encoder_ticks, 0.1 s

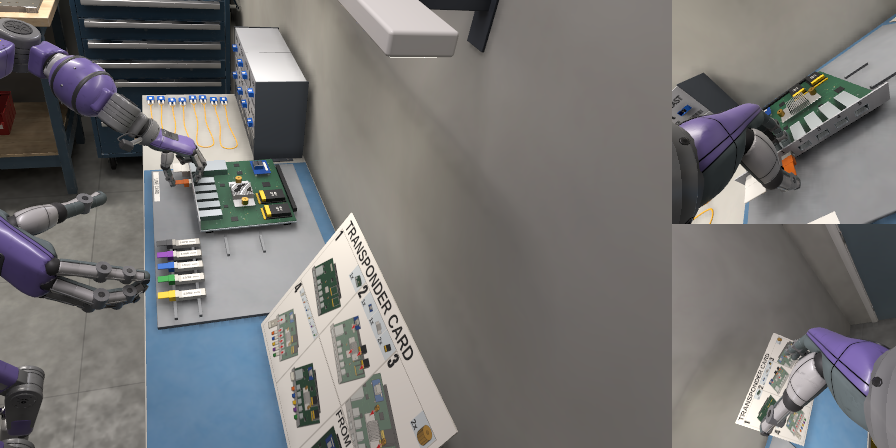R joints 38 75 41 139 -115 95 -42, 419 -357 414, 86 43 -26, 35 -89 -30, 96, tips 15 -12 123, 21 106 124, 4 106 125, -13 107 122. L joints 110 75 -104 119 35 -49 71, 515 298 51, 17 0 -99, -99 -3 -17, 39, tips 14 -10 125, 23 -64 124, 5 -64 124, -10 -40 66. Torso joints 439. Base. Camera 487 -845 815, 28 74 -61, 96 -27 11
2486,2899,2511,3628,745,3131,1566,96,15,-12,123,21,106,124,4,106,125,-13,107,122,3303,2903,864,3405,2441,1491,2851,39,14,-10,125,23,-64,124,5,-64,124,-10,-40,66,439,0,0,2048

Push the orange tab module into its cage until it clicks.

2484,2905,2502,3624,741,3122,1570,96,15,-12,123,21,106,124,4,106,125,-13,107,122,3299,2885,866,3375,2443,1503,2849,24,17,-43,119,24,-62,124,6,-62,124,-10,-41,66,439,0,0,2048
